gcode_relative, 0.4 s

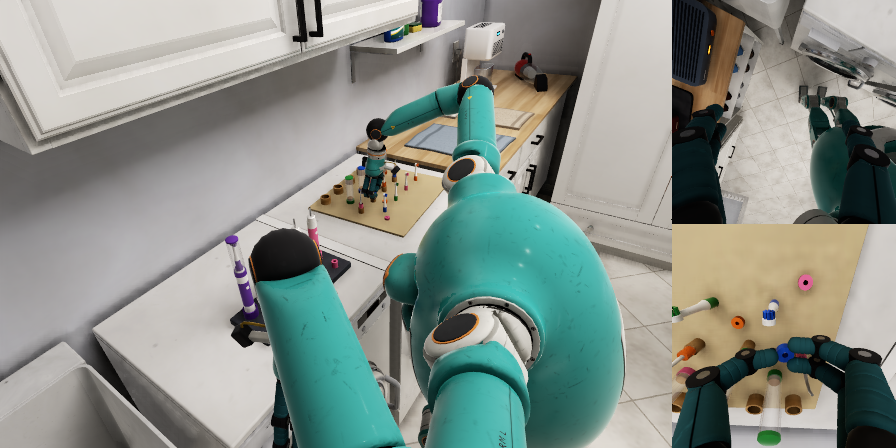R 332 -585 74, 8 -3 -100, 23 97 0, 8, tips 0 -14 129, 12 12 130, -12 10 131. L 246 312 277, 0 1 -100, 0 -100 -1, 126, tips 0 75 145, 12 -74 147, -12 -74 147. Base. Camera 94 605 772, 25 -79 -55, -96 -26 -7

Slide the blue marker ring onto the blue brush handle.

T1 G91 G1 X0.1 Y0.7 Z35.3 A0.0 B0.0 C0.0 S0.0
T1 M100 (index) 0.0 -1.1 -0.3
